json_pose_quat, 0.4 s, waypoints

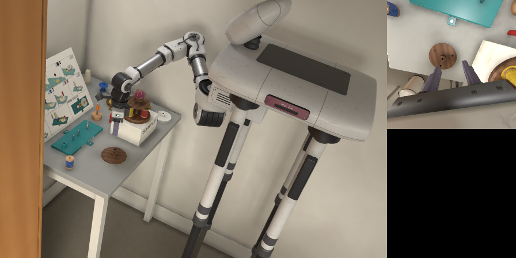R 595 35 121, 0 -1 -100, 46 -89 0, 51. Base. Camera -38 1296 1170, 20 -80 -57, -90 -38 23
{"arm": {"position": [0.595, 0.035, 0.121], "rotation": [0.003, 0.971, 0.239, -0.002], "gripper": 0.051}, "base": [0.000, 0.000, 0.000]}

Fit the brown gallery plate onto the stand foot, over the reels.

{"arm": {"position": [0.570, 0.062, 0.064], "rotation": [0.001, 0.977, 0.213, -0.004]}}
